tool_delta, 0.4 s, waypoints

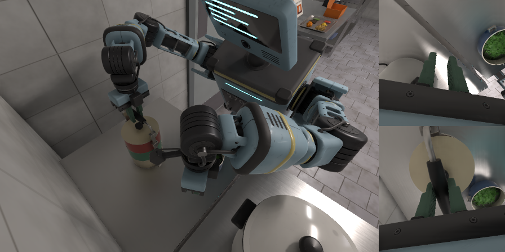R -184 467 453, 0 100 -1, 68 1 73, 21. L 16 459 204, 0 100 -1, 21 1 98, 20. Base. Camera 713, 0 75 66, 100 0 0

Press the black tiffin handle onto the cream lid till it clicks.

R500500498499500500524 L500500500500500500500 B500500500
